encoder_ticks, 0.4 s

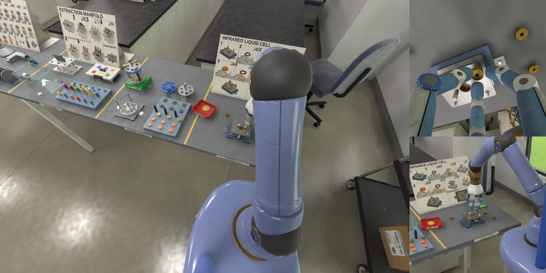R joints -29 33 -32 105 22 49 136, 510 34 79, -1 0 -100, -87 -50 1, 16, tips 0 -16 147, 16 11 149, -12 6 146. Torso joints 528. Base. Camera 9 164 702, 52 10 -85, 18 -98 0
1719,2418,1686,3244,2298,2606,3598,16,0,-16,147,16,11,149,-12,6,146,528,0,0,2048

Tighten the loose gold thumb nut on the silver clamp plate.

1814,2386,1810,3243,2209,2596,3138,26,0,-20,147,18,11,147,-17,10,147,528,0,0,2048
